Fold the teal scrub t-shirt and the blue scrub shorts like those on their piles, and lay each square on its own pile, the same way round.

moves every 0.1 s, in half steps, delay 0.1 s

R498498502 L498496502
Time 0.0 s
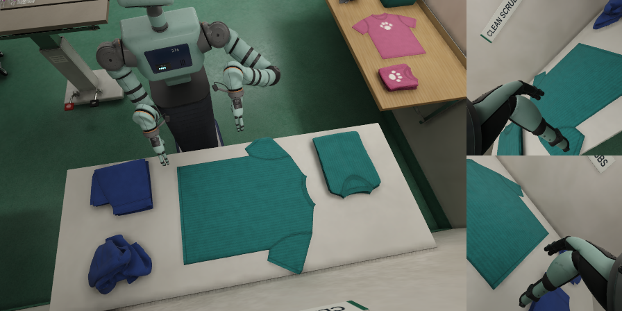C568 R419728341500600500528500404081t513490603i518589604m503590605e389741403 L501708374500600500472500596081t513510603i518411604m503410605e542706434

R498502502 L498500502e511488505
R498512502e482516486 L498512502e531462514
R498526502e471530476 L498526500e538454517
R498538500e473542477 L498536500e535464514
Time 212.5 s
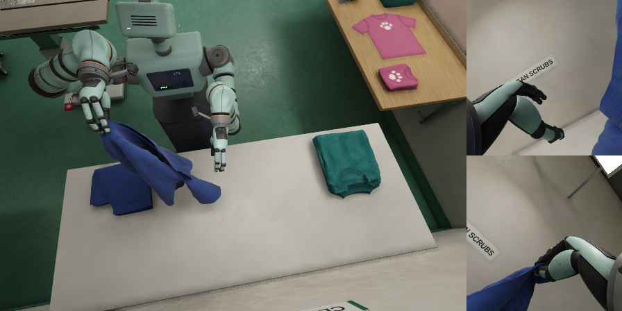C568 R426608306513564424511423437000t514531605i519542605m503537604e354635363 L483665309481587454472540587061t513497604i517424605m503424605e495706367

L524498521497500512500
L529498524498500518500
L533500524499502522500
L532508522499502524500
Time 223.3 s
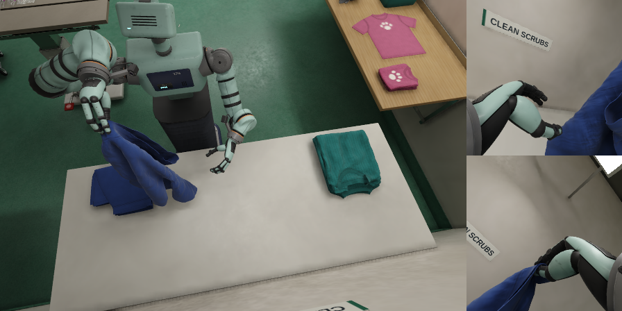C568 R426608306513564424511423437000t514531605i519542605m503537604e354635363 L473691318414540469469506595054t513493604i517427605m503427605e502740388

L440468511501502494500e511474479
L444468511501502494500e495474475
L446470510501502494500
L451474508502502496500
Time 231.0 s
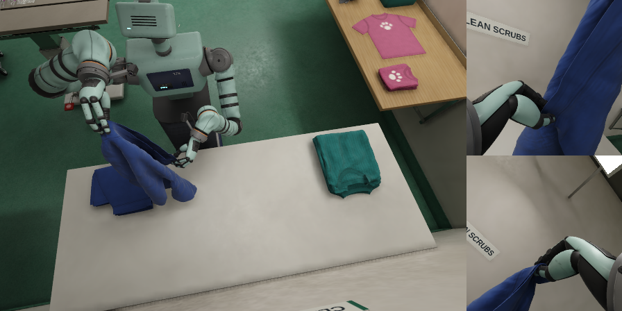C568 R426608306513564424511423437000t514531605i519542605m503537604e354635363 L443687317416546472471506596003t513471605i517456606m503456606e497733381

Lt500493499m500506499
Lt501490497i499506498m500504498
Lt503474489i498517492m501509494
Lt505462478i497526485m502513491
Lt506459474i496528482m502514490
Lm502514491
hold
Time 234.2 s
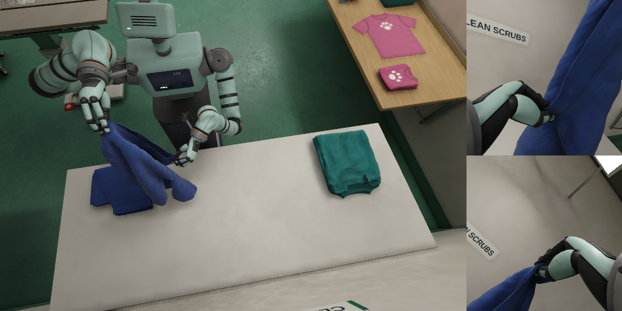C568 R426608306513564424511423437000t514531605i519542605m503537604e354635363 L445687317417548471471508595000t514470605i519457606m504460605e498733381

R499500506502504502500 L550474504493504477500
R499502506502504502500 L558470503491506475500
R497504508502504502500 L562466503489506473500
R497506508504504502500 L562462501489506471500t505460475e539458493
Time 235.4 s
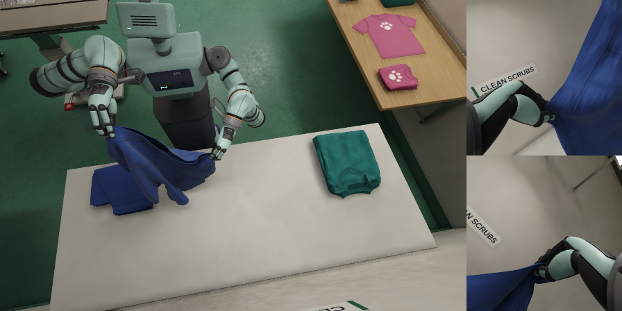C568 R425616307503569428508428431000t514531605i519542605m503537604e355635363 L484665313458583463497540592000t515469605i518457606m504462604e522703377

R500526504506502503500 L546450485483490474500e503466494
R500530502506502503500 L546446483483490476500e499466492
R500534502506504501500 L545444479483490476500
R502538502506504501500 L543442477483490476500
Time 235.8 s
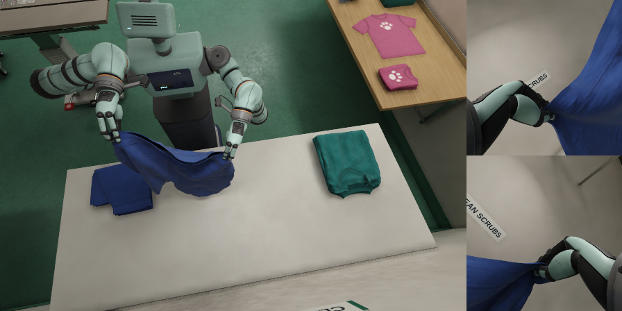C568 R425622307500572431507431428000t514531605i519542605m503537604e354636362 L494656309474584452499550587000t515469605i518457606m504463604e523697376

R502540502504502502500e498506496 L541442477483490476500
R502540502504502502500 L537444478485490476500t504460475
R502534504506502501500 L531448480484492480500
R502528504504502500500 L524458483488494484500
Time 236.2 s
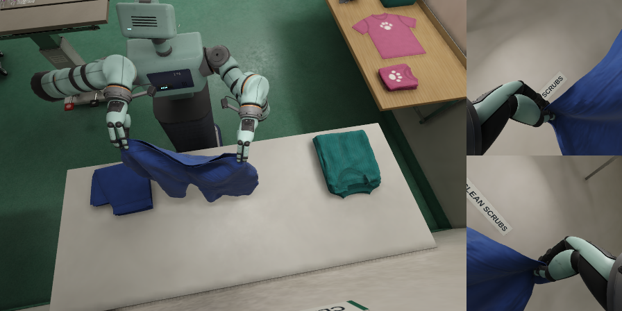C568 R426632306498574433507433426000t514531605i519542605m503537604e354637361 L504644303493581441504559581000t515469605i519457606m504463604e522688374

R500522502502502500500 L518468488492494487500
R500510502 L509480495
R498500504 L500492500496500498500
L498494504
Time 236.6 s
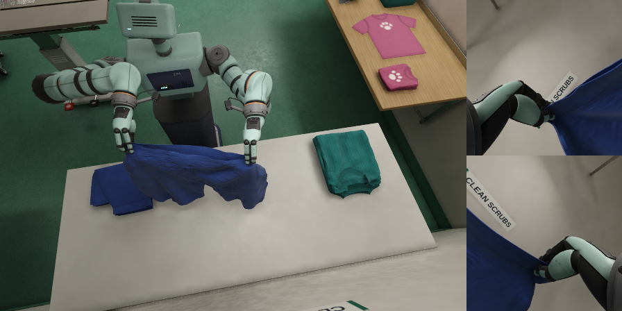C568 R426637306497576435506435424000t514531605i519542605m503537604e354639360 L509638299503577436507563577000t515469605i519457606m504463604e522684374

hold
hold
hold
hold
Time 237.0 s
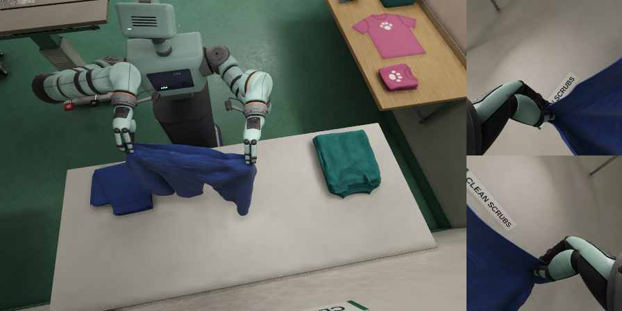C568 R426637307497576435506435424000t514531605i519542605m503537604e354639360 L509637299503576435507564576000t515469605i519457606m504463604e522684374

hold
hold
L496496503
hold
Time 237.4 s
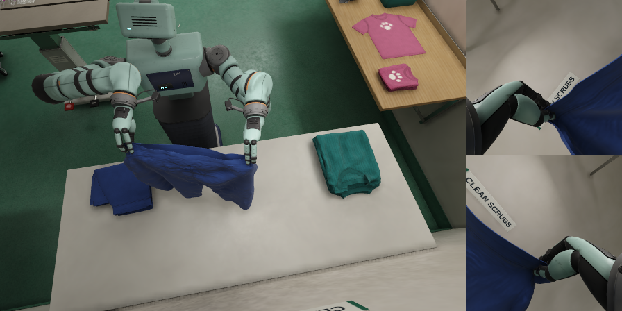C568 R426637306497576435506435424000t514531605i519542605m503537604e354639360 L509637299503576435507564576000t515469605i519457606m504463604e522684374

R496498503
hold
R498496504
hold
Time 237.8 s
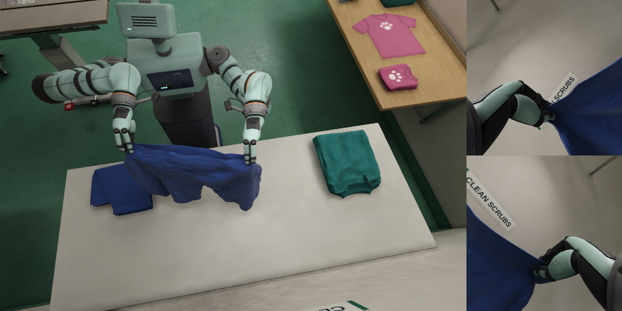C568 R426638306497576435506435424000t514531605i519542605m503537604e354639360 L509637299503576435507564576000t515469605i519457606m504463604e522684374

hold
hold
hold
hold
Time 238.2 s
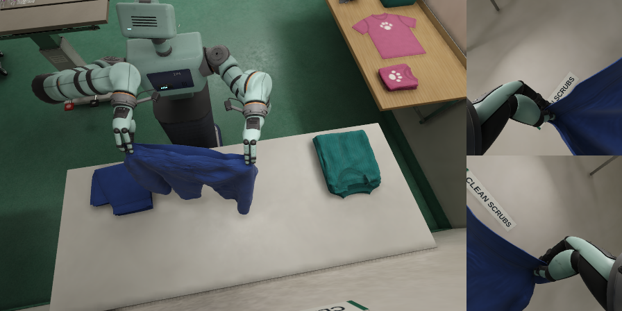C568 R426638307497576435506435424000t514531605i519542605m503537604e354639360 L509637299503576435507564576000t515469605i519457606m504463604e522684374

hold
hold
hold
hold
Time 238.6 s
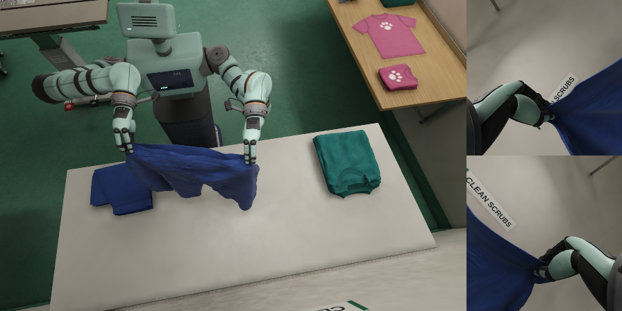C568 R426638307497576435506435424000t514531605i519542605m503537604e354639360 L509637299503576435507564576000t515469605i519457606m504463604e522684374

hold
hold
hold
hold
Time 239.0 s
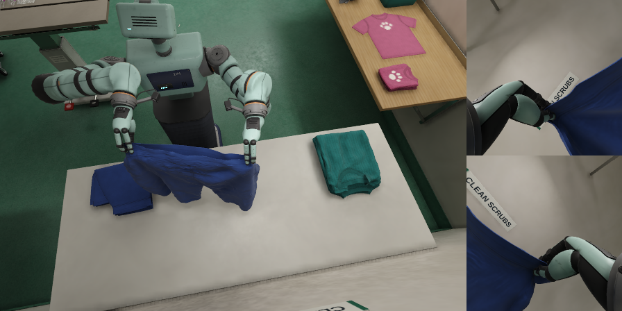C568 R426638307497576435506435424000t514531605i519542605m503537604e354639360 L509637299503576435507564576000t515469605i519457606m504463604e522684374

hold
Ri494471482
hold
hold
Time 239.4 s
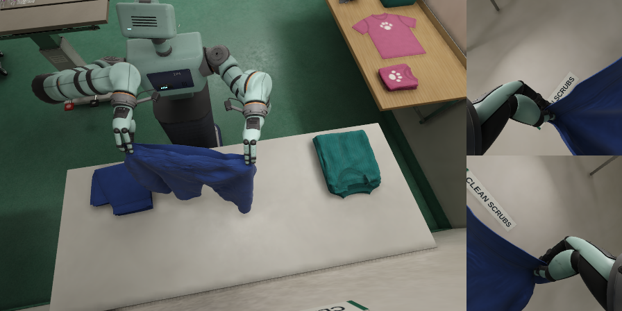C568 R426638307497576435506435424000t514531605i519542605m503537604e354639360 L509637299503576435507564576000t515469605i519457606m504463604e522684374

Rm502488492
hold
hold
hold
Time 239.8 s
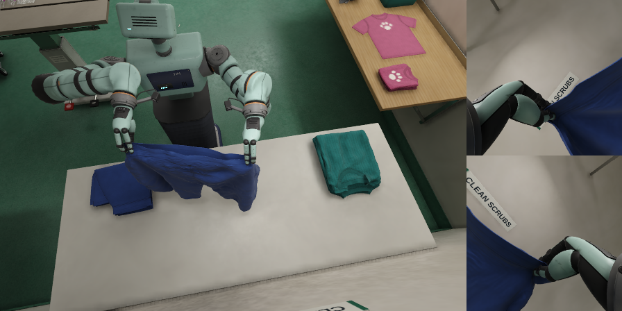C568 R426638307497576435506435424000t514531605i519541605m503537604e354639360 L509637299503576435507564576000t515469605i519457606m504463604e522684374

hold
hold
hold
hold
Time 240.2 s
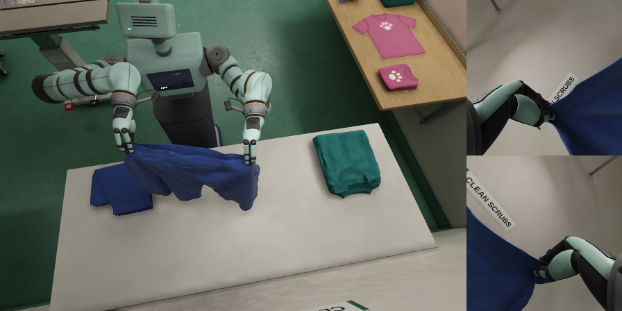C568 R426638307497576435506435424000t514531605i519541605m503537604e354639360 L509637299503576435507564576000t515469605i519457606m504463604e522684374

hold
hold
hold
hold
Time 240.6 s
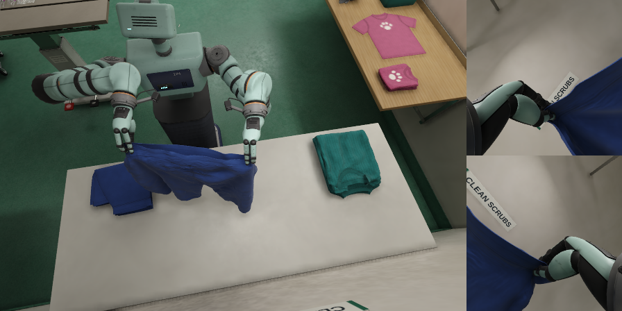C568 R426638307497576435506435424000t514531605i519541605m503537604e354639360 L509637299503576435507564576000t515469605i519457606m504463604e522684374

hold
hold
hold
hold
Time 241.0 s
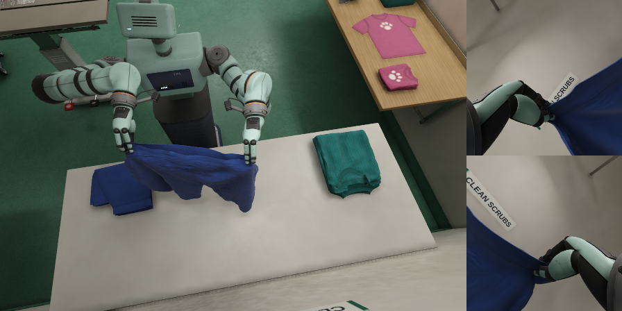C568 R426638307497576435506435424000t514531605i519541605m503537604e354639360 L509637299503576435507564576000t515469605i519457606m504463604e522684374

hold
hold
hold
hold
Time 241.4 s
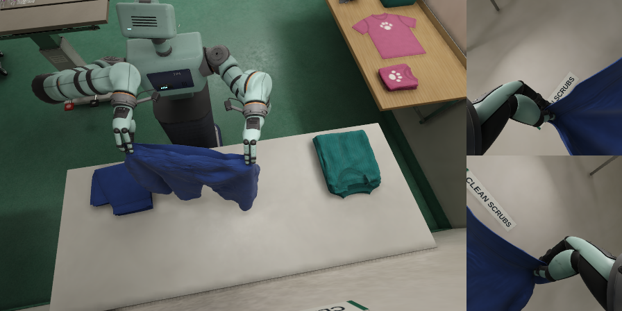C568 R426638307497576435506435424000t514531605i519541605m503537604e354639360 L509637299503576435507564576000t515469605i519457606m504463604e522684374

hold
hold
hold
hold
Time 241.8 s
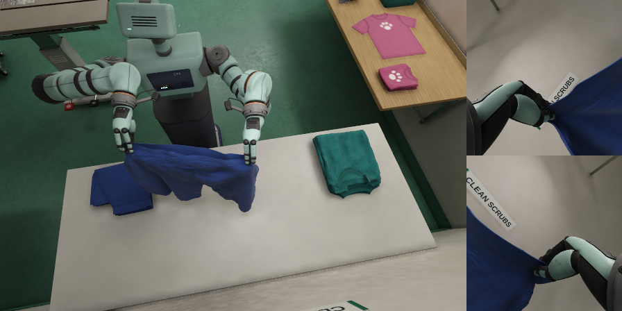C568 R426638307497576435506435424000t514531605i519541605m503537604e354639360 L509637299503576435507564576000t515469605i519457606m504463604e522684374

hold
hold
hold
hold
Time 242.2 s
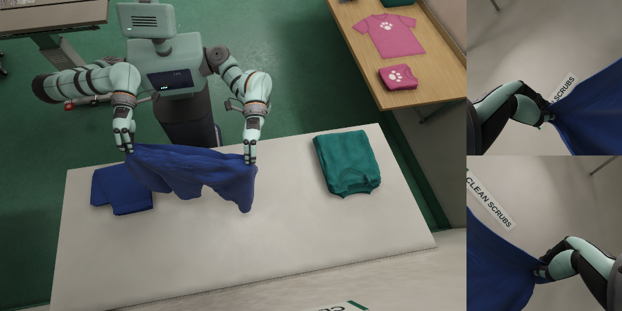C568 R426638307497576435506435424000t514531605i519541605m503537604e354639360 L509637299503576435507564576000t515469605i519457606m504463604e522684374

hold
hold
hold
hold
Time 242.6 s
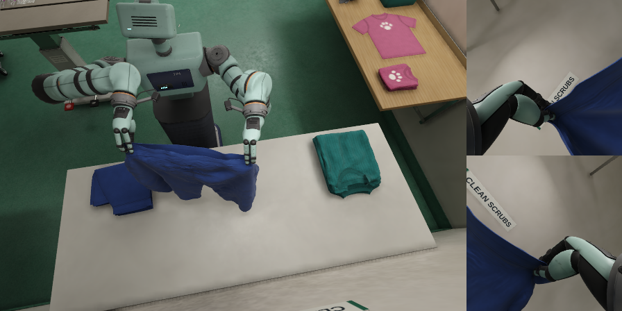C568 R426638307497576435506435424000t514531605i519541605m503537604e354639360 L509637299503576435507564576000t515469605i519457606m504463604e522684374

hold
hold
hold
hold
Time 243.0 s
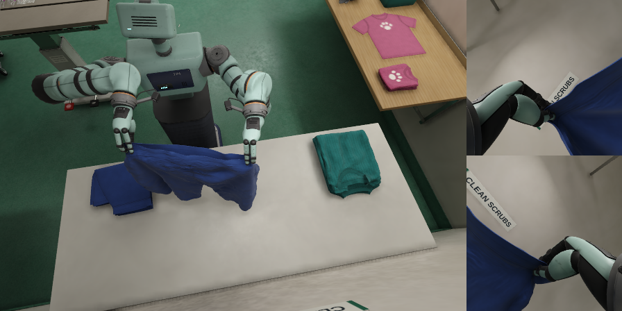C568 R426638307497576435506435424000t514531605i519541605m503537604e354639360 L509637299503576435507564576000t515469605i519457606m504463604e522684374

hold
hold
hold
hold
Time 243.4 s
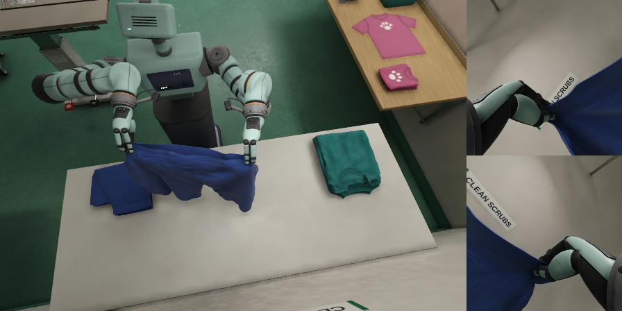C568 R426638307497576435506435424000t514531605i519541605m503537604e354639360 L509637299503576435507564576000t515469605i519457606m504463604e522684374

hold
hold
hold
hold
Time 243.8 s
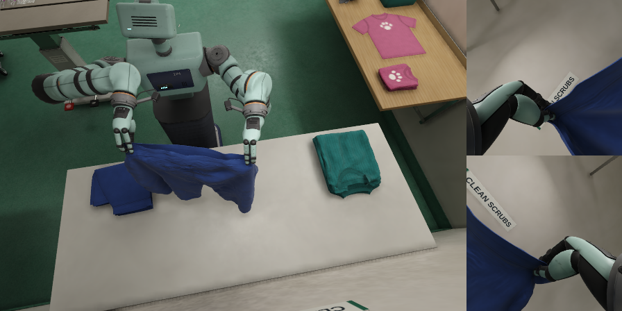C568 R426638307497576435506435424000t514531605i519541605m503537604e354639360 L509637299503576435507564576000t515469605i519457606m504463604e522684374

hold
hold
hold
hold
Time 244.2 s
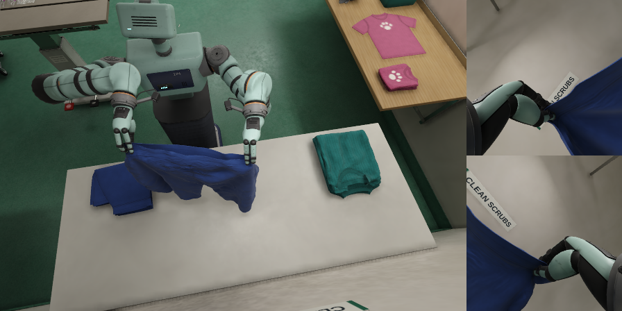C568 R426638307497576435506435424000t514531605i519541605m503537604e354639360 L509637299503576435507564576000t515469605i519457606m504463604e522684374

hold
hold
hold
hold
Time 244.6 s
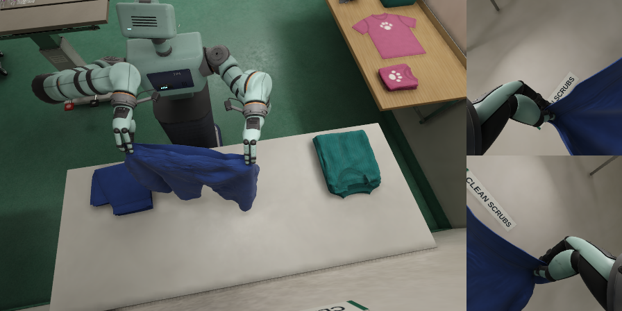C568 R426638307497576435506435424000t514531605i519541605m503537604e354639360 L509637299503576435507564576000t515469605i519457606m504463604e522684374

hold
hold
hold
hold
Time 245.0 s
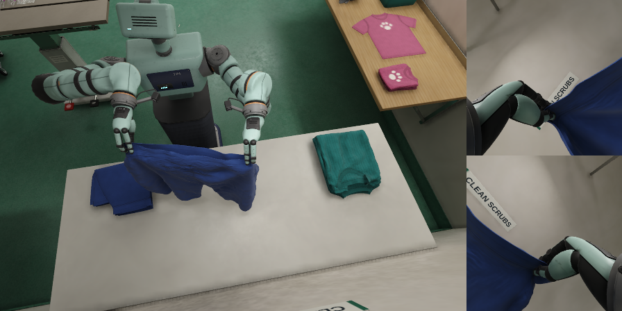C568 R426638307497576435506435424000t514531605i519541605m503537604e354639360 L509637299503576435507564576000t515469605i519457606m504463604e522684374

hold
hold
hold
hold
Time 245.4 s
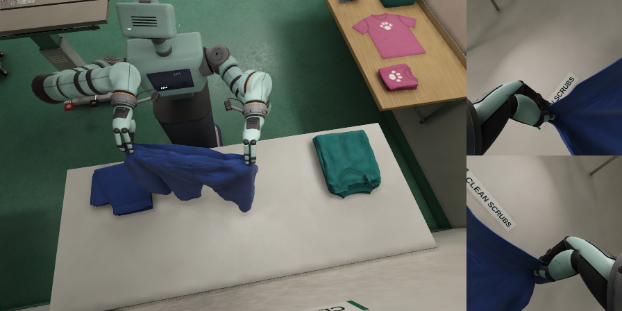C568 R426638307497576435506435424000t514531605i519541605m503537604e354639360 L509637299503576435507564576000t515469605i519457606m504463604e522684374

hold
hold
hold
hold
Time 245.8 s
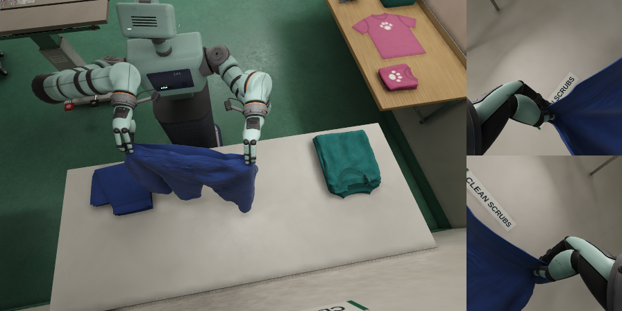C568 R426638307497576435506435424000t514531605i519541605m503537604e354639360 L509637299503576435507564576000t515469605i519457606m504463604e522684374

hold
hold
hold
hold
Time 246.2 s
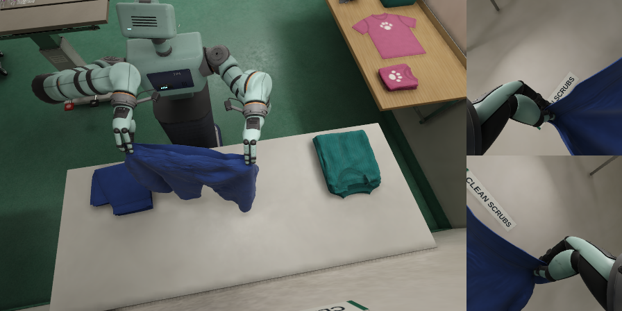C568 R426638307497576435506435424000t514531605i519542605m503537604e354639360 L509637299503576435507564576000t515469605i519457606m504463604e522684374

hold
hold
hold
hold
hold
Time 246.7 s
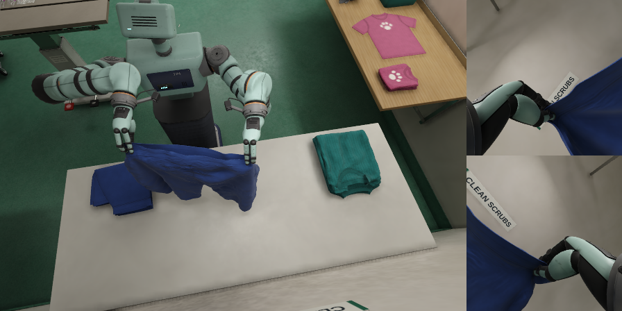C568 R426638307497576435506435424000t514531605i519542605m503537604e354639360 L509637299503576435507564576000t515469605i519457606m504463604e522684374

hold
hold
hold
hold
